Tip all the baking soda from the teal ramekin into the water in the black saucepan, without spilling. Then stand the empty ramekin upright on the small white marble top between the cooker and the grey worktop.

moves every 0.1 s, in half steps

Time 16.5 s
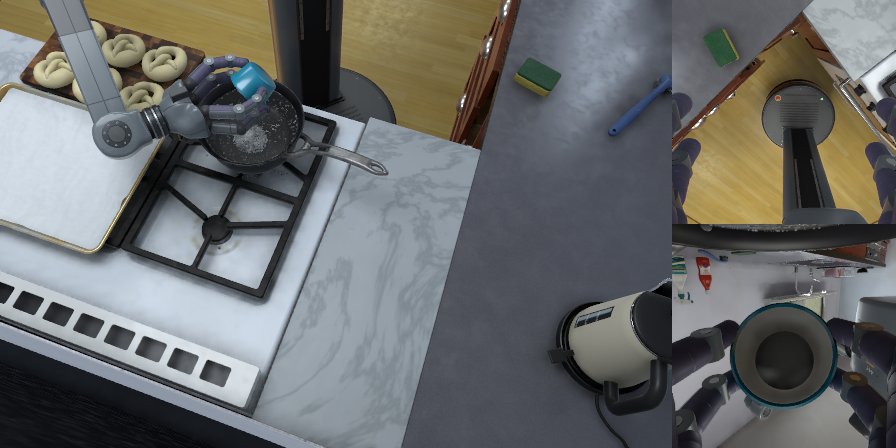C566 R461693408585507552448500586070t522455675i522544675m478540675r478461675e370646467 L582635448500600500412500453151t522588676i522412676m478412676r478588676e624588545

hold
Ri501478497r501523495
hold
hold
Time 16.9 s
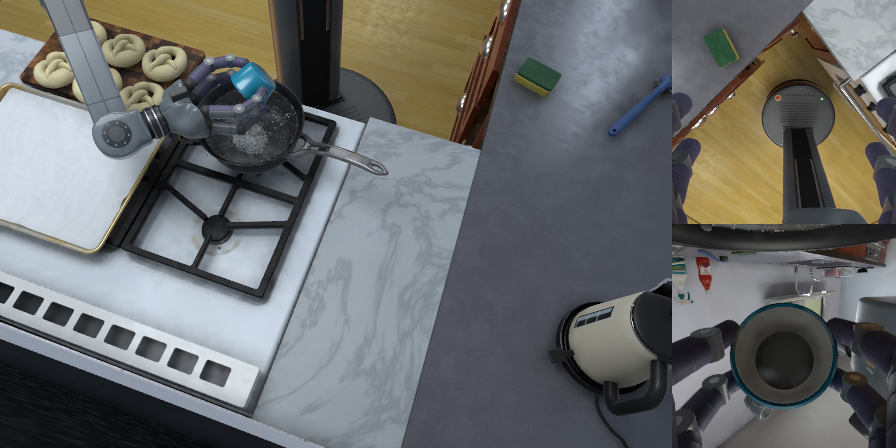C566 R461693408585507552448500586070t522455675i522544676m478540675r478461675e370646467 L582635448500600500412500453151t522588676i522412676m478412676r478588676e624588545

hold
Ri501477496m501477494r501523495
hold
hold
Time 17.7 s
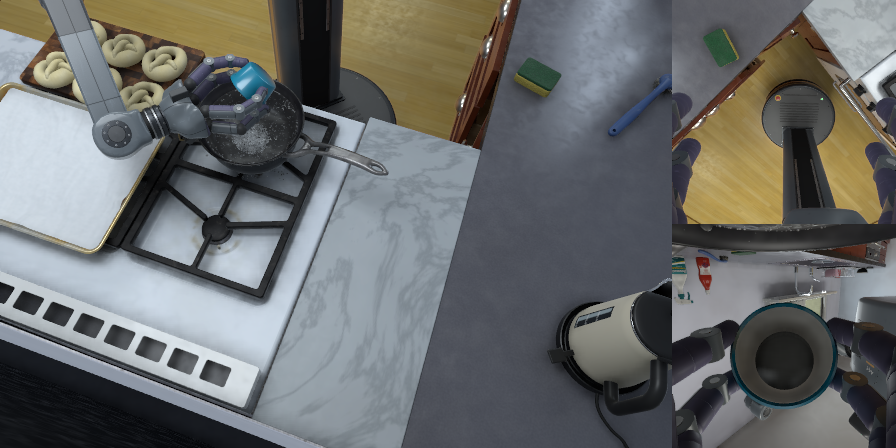C566 R461693408585507552448500586070t522455675i522544676m478540675r478461675e370646467 L582635448500600500412500453151t522588676i522412676m478412676r478588676e624588545

hold
hold
hold
hold
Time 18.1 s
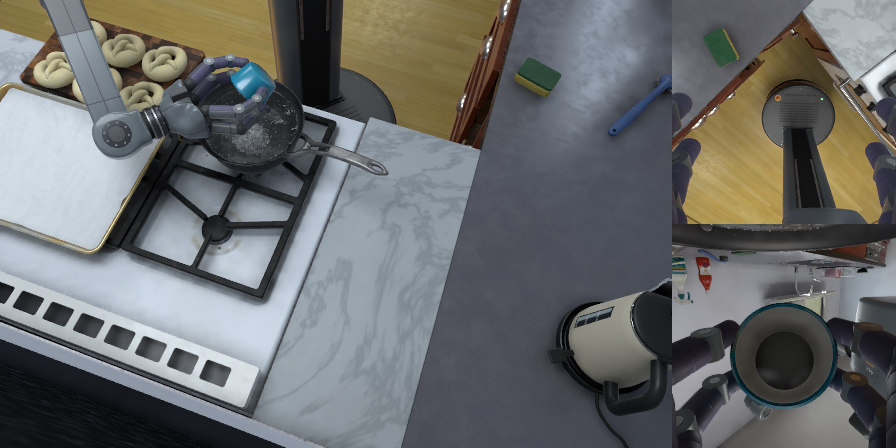C566 R461693408585507552448500586070t522455675i522544676m478540675r478461675e370646467 L582635448500600500412500453151t522588676i522412676m478412676r478588676e624588545

hold
hold
hold
hold
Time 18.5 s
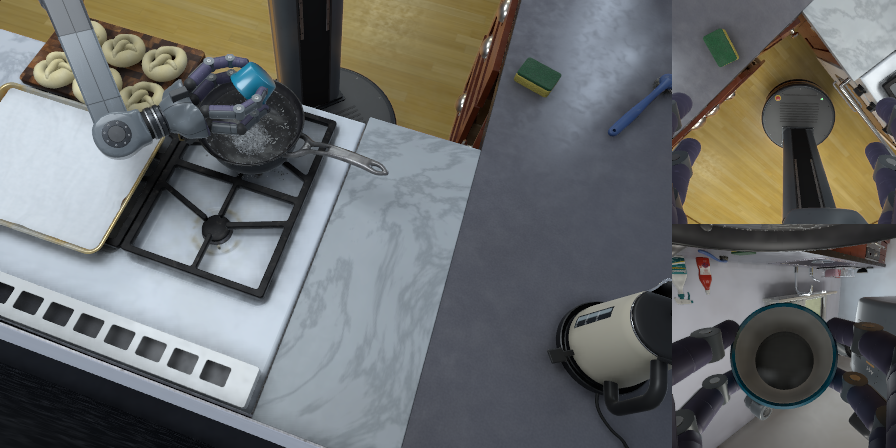C566 R461693408585507552448500586070t522455675i522544676m478540675r478461675e370646467 L582635448500600500412500453151t522588676i522412676m478412676r478588676e624588545

hold
hold
hold
hold
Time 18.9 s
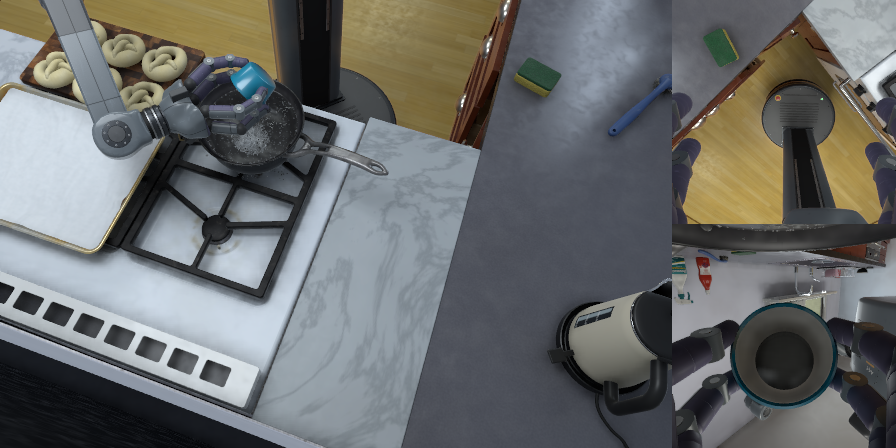C566 R461693408585507552448500586070t522455675i522544676m478540675r478461675e370646467 L582635448500600500412500453151t522588676i522412676m478412676r478588676e624588545

hold
hold
hold
hold
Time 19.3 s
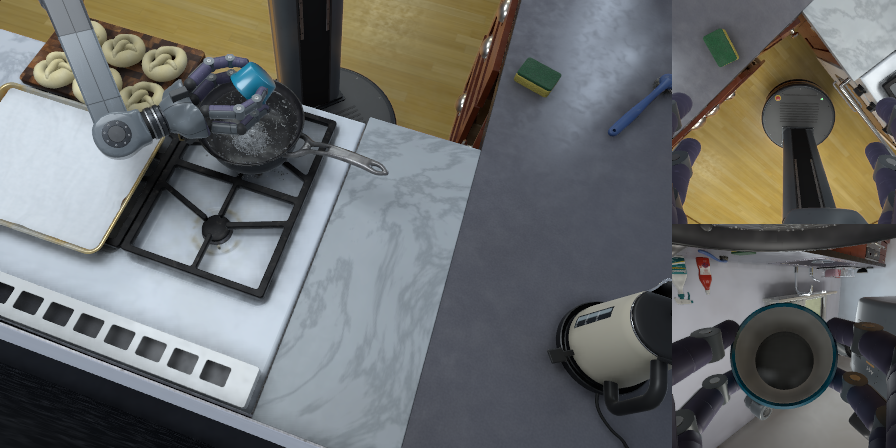C566 R461693408585507552448500586070t522455675i522544676m478540675r478461675e370646467 L582635448500600500412500453151t522588676i522412676m478412676r478588676e624588545

hold
hold
hold
Ri501477496m501477494r501523495
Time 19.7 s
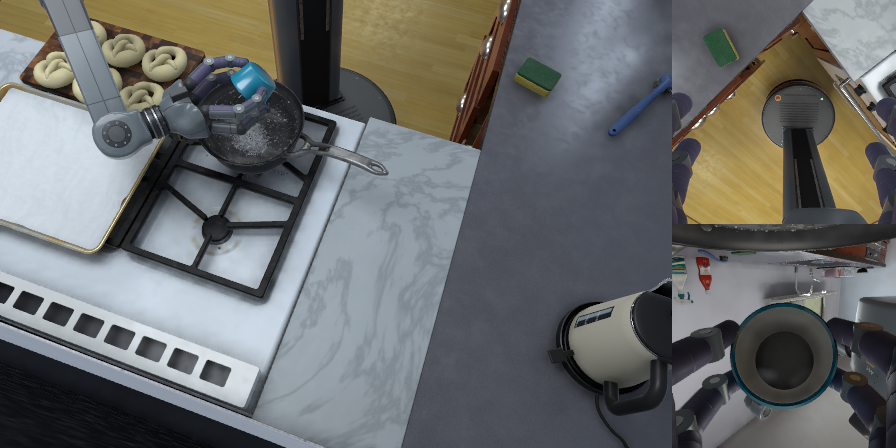C566 R461693408585507552448500586070t522455675i522544676m478540675r478461675e370646467 L582635448500600500412500453151t522588676i522412676m478412676r478588676e624588545

Ri501477496m501477494r501523495
Ri501477496m501477494r501523495
Ri501477496m501477494r501523495
Ri501477496m501477494r501523495
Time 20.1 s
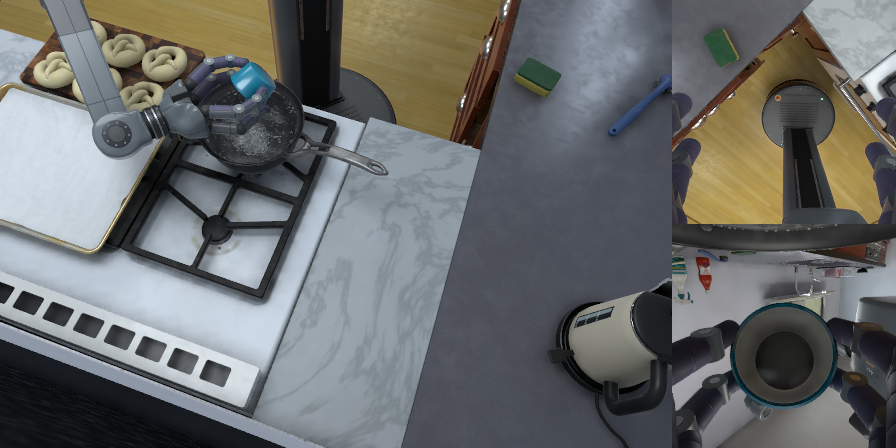C566 R461693408585507552448500586070t522455675i522544676m478540675r478461675e370646467 L582635448500600500412500453151t522588676i522412676m478412676r478588676e624588545

R500498500498500504500i501477496m501477494r501523495
R500498500495500508500i501477496m501477494r501523495
R502496500491500515500i501477496m501477494r501523495
R502496502486500525500i501477496m501477494r501523495
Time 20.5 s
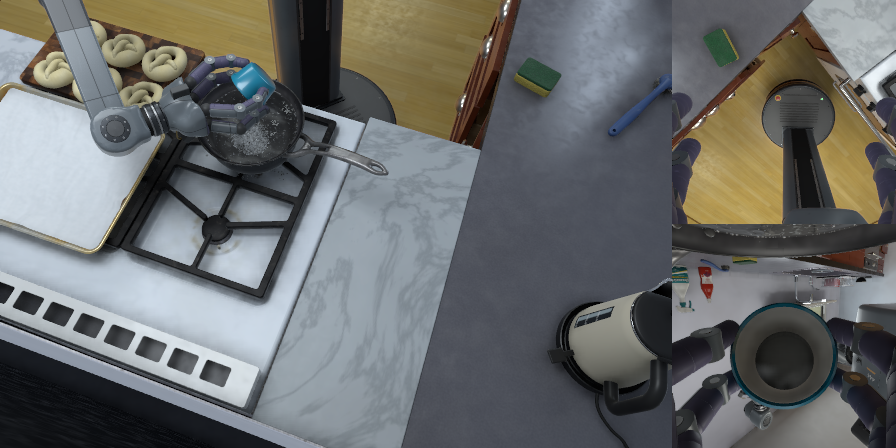C566 R461693408585515551448500586070t522455675i522544676m478540675r478461675e370646469 L582635448500600500412500453151t522588676i522412676m478412676r478588676e624588545

R502494500480500533500i501477496m501477494r501523495
R504492496475500538500i501477496m501477494r501523495
R507492490475500540500i501477496m501477494r501523495
R511494487475500540500i501477496m501477494r501523495
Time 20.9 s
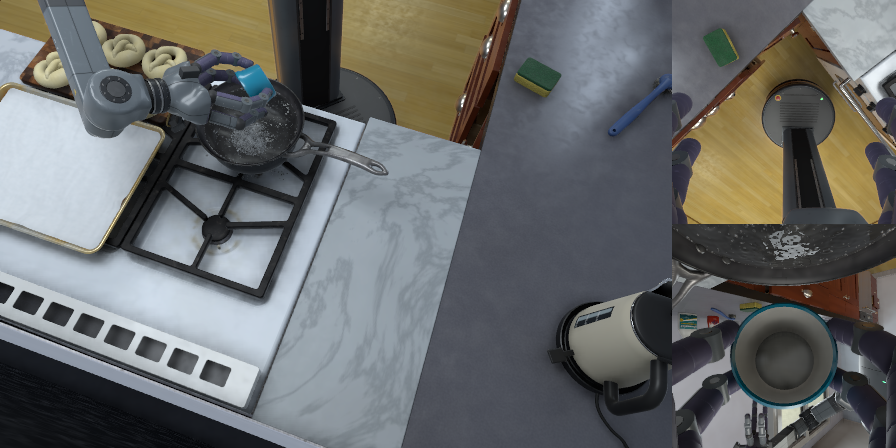C566 R461693407576546546448500586070t522455675i522544676m478540675r478461675e368645473 L582635449500600500412500453151t522588676i522412676m478412676r478588676e624588545

R515496483475500540500i501477496m501477494r501523495e505502488
R518496477475500542500i501477496m501477494r501523495
R522494469475500542500i501477496m501477494r501523495
R527496464475500540500i501477496m501477494r501523495
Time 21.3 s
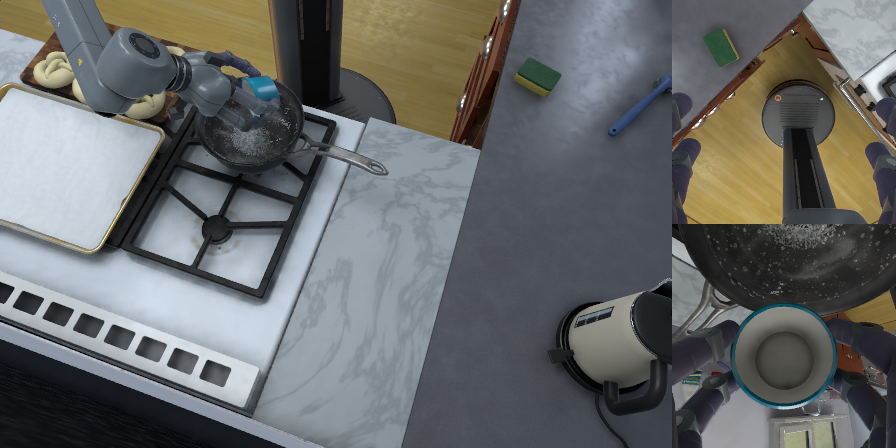C566 R464693402556576534449500586070t522455675i522544676m478540675r478461675e370644468 L582635449500600500412500453151t522588676i522412676m478412676r478588676e624588545

R533498456475498540500i501477495m501477494r501523494
R538498446475498540500i501477495m501477494r501523494
R544498437475500540500i501477496m501477494r501523495
R549500431475498540500i501478496m501477494r501523495
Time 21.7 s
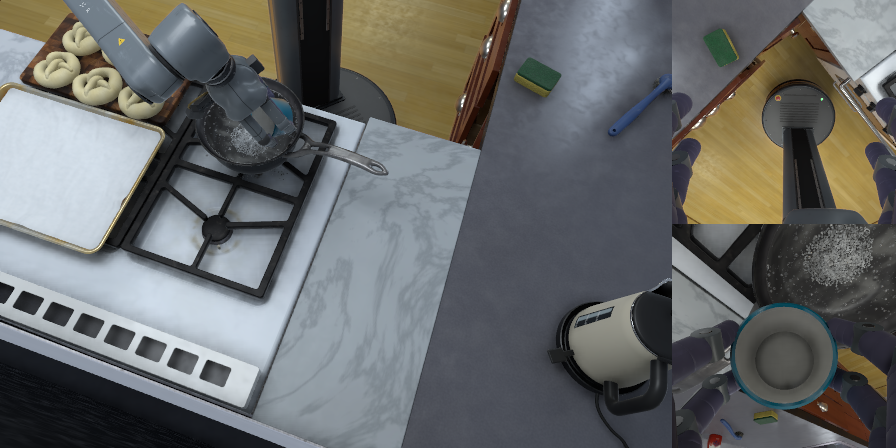C566 R472694389529594518448500585070t522455675i522544676m478540675r478461675e378641453 L582635448500600500412500453151t522588676i522412676m478412676r478588676e624588545

R553502426473494540500i501478496m501477494r501523495
R558502420473492540500i501478496m501477494r501523495e588468410
R560502416473490538500i501478496m501477494r501523495
R560502412473488536500i501478496m501477494r501523495
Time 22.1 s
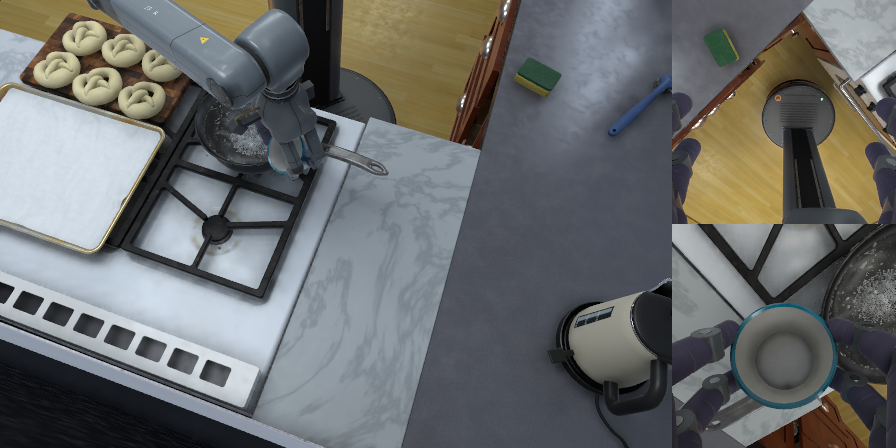C566 R483695371499600500443500582070t522455675i522544676m478540675r478461675e397634433 L582635448500600500412500453151t522588676i522412676m478412676r478588676e623589545

R560508412476486532500i501478496m501477494r501523495
R558510414476484530500i501478496m501477494r501523495
R558512414474484528500i501478496m501477494r501523495
R558514414474482526500t499515498i502478496m501477494r501523495
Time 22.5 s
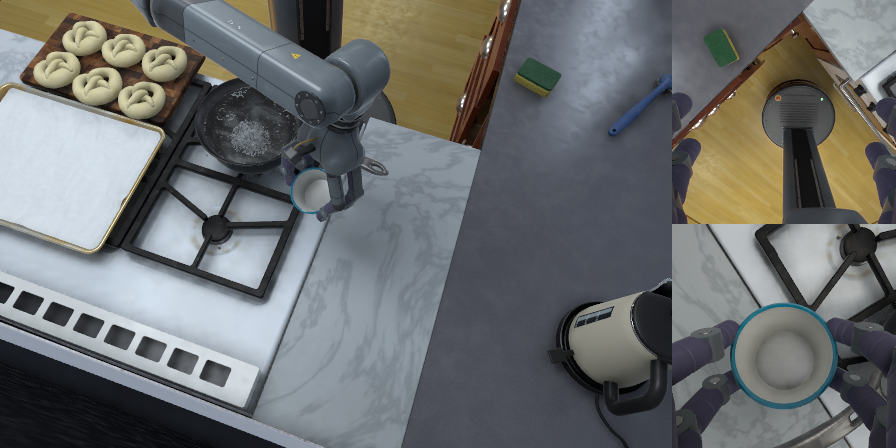C566 R495696350477595481435500576070t522455675i522544676m478540675r478461675e421630420 L582635448500600500412500453151t522588676i522412676m478412676r478588676e623589545

R556520414476480522500i502478496m501477494r501523495
R556524416477480520500i502478496m501477494r501523495
R554532416477478518500i502478496m501477494r501523495e589500486
R552542417479478519500i502478496m501477494r501523495
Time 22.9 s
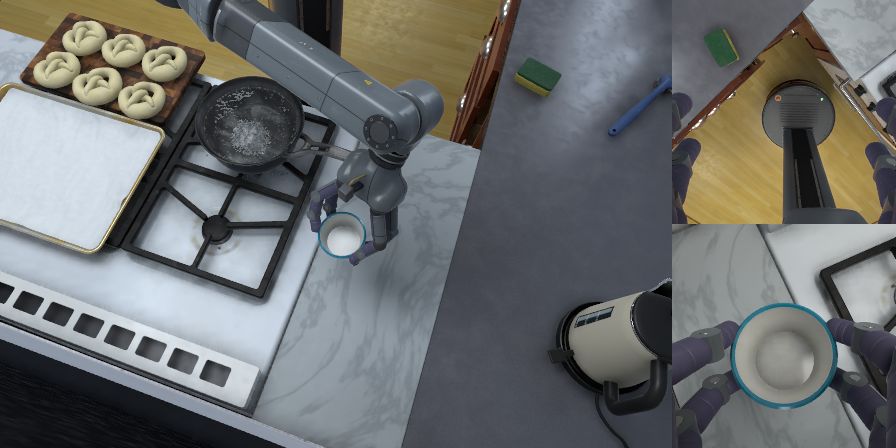C566 R508701330466586461424500565070t522455675i522544676m478540675r478461675e443630415 L582635448500600500412500453151t522588676i522412676m478412676r478588676e623588545

R545554423481480515500i501478496m501476494r501523495
R541568433483480511500i501478496m501477494r501523495
R530582444488484505500i501478496m501477494r501523495
R517594459494490502500i501478496m501477494r501523495
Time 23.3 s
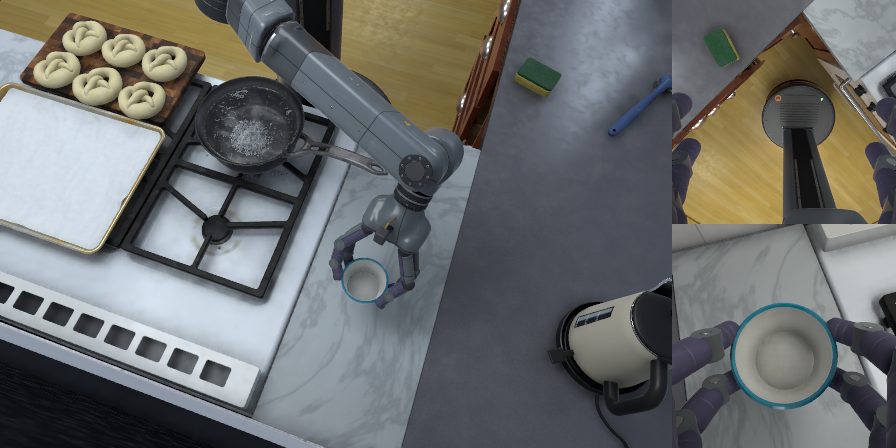C566 R517715315465577447417500555070t522455675i522544676m478540675r478461675e461638415 L582635448500600500412500453151t522588676i522412676m478412676r478588676e624588545

R506592474i501478496m501477494r501523495
R501580488498496500500i501478496m501477494r501523495
R498560496t500515498i501478496m501476494r501523494
R496542500i501478496m501476494r501523494
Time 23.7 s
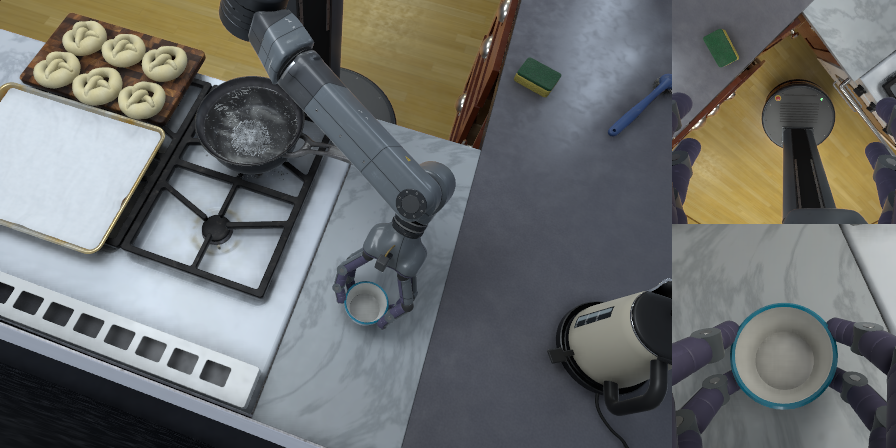C566 R519732311466577446415500553070t522455675i522544676m478540675r478461675e468647416 L582635448500600500412500453151t522588676i522412676m478412676r478588676e624588545

R496526500500500500500i501478496m501477494r501523495
R498514500i501478496m501477494r501523495
R500506502i501478496m501477494r501523495
Ri501478496m501477494r501523495
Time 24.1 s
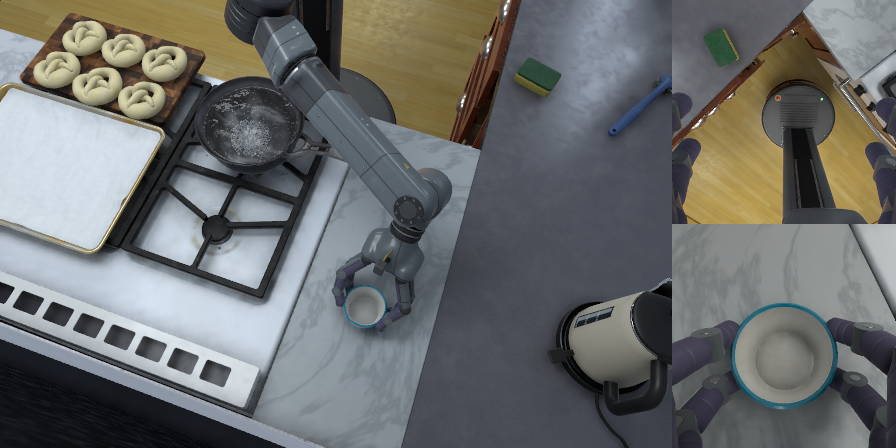C566 R518736311466577446415500553070t522455675i522544676m478540675r478461675e469650416 L582635448500600500412500453151t522588676i522412676m478412676r478588676e624588545

Ri501478496m501477494r501523494
Ri501478496m501477494r501523494
Ri501478496m501477494r501523495
R500500500i501478496m501477494r501523495
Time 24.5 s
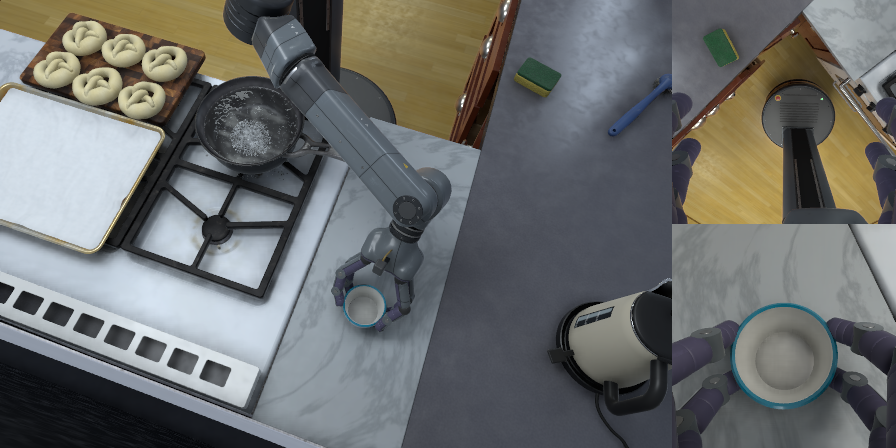C566 R518736311466577446415500553070t522455675i522544676m478540675r478461675e469649416 L582635448500600500412500453151t522588676i522412676m478412676r478588676e624588545

Ri501478496m501477494r501523495
Rt500511499i501484498m501483497r501516497
Rt500503500i500495500m500495500r500505500
R500502500t500499500i500501500m500501500r500499500
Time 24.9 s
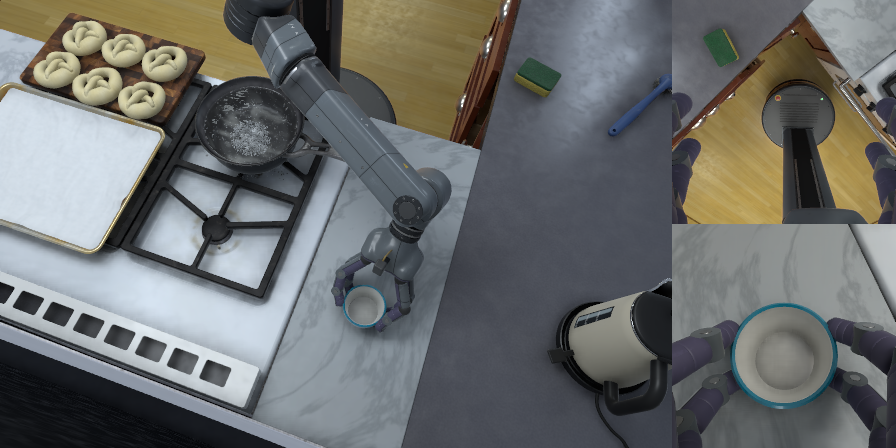C566 R518736311466577446415500553071t522454676i522545676m478540676r478460676e469650416 L582635449500600500412500453151t522588676i522412676m478412676r478588676e624588545

Rt500498500i500502500m500502500r500498500
Rt500497500i500503500m500503500r500497500
Rt500496500i500504500m500505500r500495500
R500500500t500487500i500512500m500516500r500483500
